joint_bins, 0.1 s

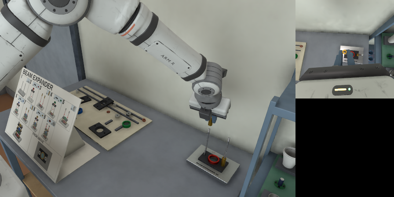R joints 33 43 86 41 34 -74, 688 -318 199, 52 9 -85, 16 -99 0, 13. Torso joints 558. Base. Camera 93 -557 629, 65 57 -51, 66 -75 0

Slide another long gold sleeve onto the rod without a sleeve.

128 129 128 129 127 127 0 128 128 128 128
